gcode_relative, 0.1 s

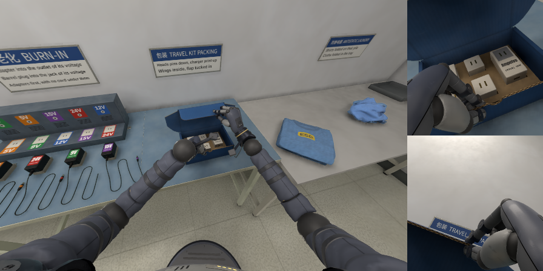R 636 -41 222, 72 68 -17, 18 6 98, 0, tips 16 37 125, 20 49 125, 7 45 63, -10 43 56, -22 41 51. L 523 11 71, 12 -39 -91, -96 -29 0, 0, tips 15 -38 124, 21 -50 125, 5 -51 124, -12 -51 122, -28 -50 109. Head 1 46. Camera 130 2 587, 70 2 -72, 3 -100 0

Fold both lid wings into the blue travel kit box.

G4 P0
